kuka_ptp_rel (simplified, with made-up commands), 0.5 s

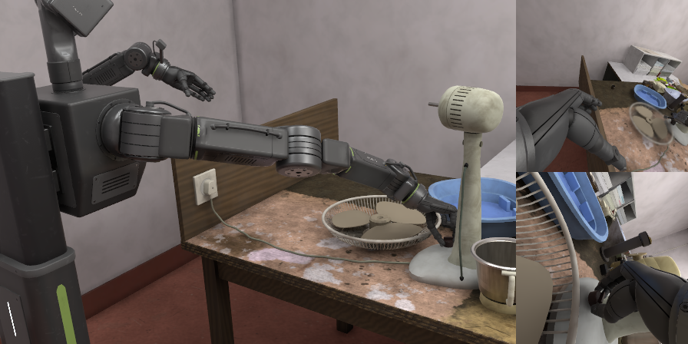R joints 75 41 -113 32 52 -51 67, 604 -601 49, -18 -37 -91, 65 -74 17, 16, tips 10 23 104, 18 52 106, 4 51 104, -9 36 47, -19 35 42. L joints 76 54 -56 115 84 -61 84, 514 86 375, -9 -79 -60, -98 -2 17, 81, tips 13 10 103, 18 -89 104, 3 -89 105, -11 -90 102, -24 -88 86. Torso joints 638. Camera -593 -1039 646, 73 61 -31, 62 -78 -7

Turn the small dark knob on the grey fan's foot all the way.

R: GRIP(0.7)
